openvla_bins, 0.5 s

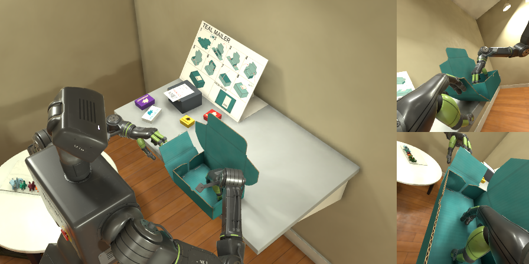R 61 222 1527, 1 71 70, -32 -66 67, 65, tips 14 6 124, 24 87 125, 7 85 125, -10 40 65, -21 40 59. L -154 83 1609, 59 80 9, -71 46 53, 51, tips 15 -14 124, 24 -80 125, 7 -80 125, -10 -40 67, -21 -39 60. Base. Camera 2047, -1 -71 -70

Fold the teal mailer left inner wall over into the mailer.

128 128 128 128 128 128 172 128 128 128 128 128 128 128 128 128 128 128 128 128 128 128 147 126 115 166 188 146 138 128 128 128 128 128 128 128 128 128 128 128 128 128 128 128 128 128 128
